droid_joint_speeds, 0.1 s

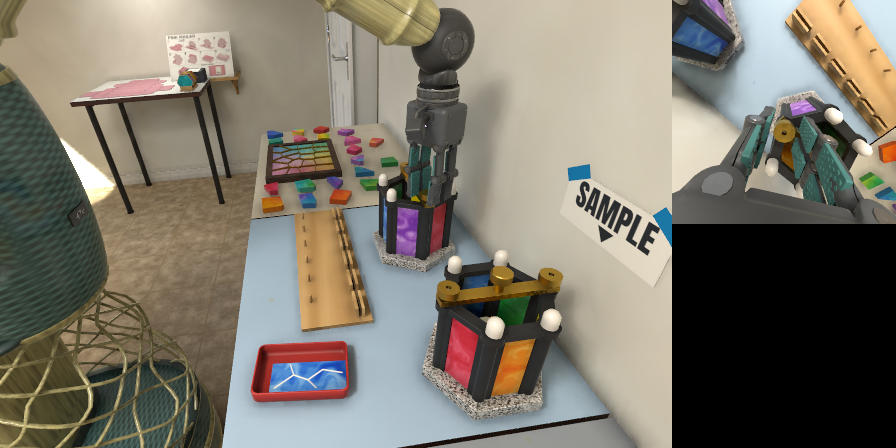R joints 139 -7 4 80 3 -60 156, 862 -118 174, -1 -1 -100, -50 87 0, 34. Torso joints 501. Camera 650 -689 480, 7 84 -53, 99 -11 -5

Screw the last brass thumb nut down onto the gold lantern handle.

[-0.02, 0.32, 0.43, 0.05, -0.64, 0.06, -1.78, 0.69, -0.002]
